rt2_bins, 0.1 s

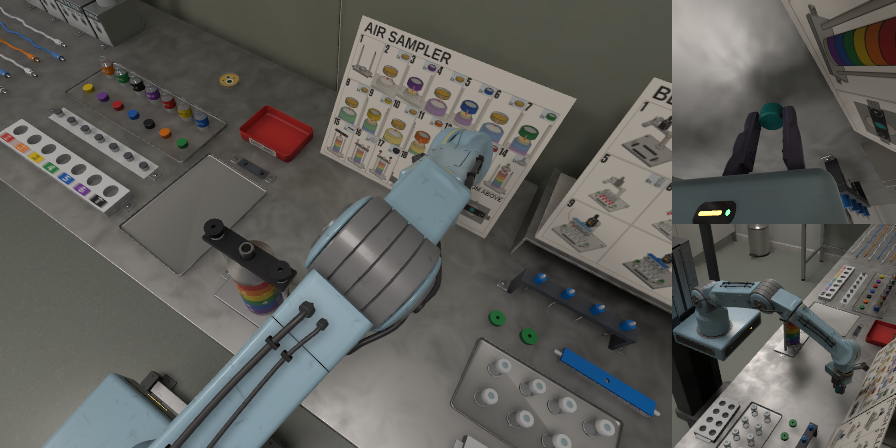R 727 -88 41, 0 0 -100, 91 -42 0, 26. Base. Camera 285 -125 664, 45 26 -86, 55 -83 4

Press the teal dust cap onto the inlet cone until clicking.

0 117 134 141 128 128 128 198 128 128 128
